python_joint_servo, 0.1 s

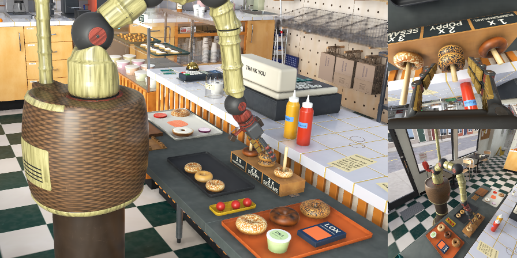R joints 20 53 27 90 -10 -28 13, 691 -214 945, 60 -13 -79, 35 93 11, 80. Torso joints 504. Base. Camera -839 -1325 1674, 67 67 -33, 71 -70 4
arm.servo_j([0.346, 0.926, 0.474, 1.566, -0.172, -0.493, 0.227])
arm.gripper.move(0.080)
torso.move(0.504)
base.move(0.000, 0.000, 0.000)

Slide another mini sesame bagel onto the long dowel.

arm.servo_j([0.348, 0.896, 0.482, 1.596, -0.171, -0.502, 0.225])
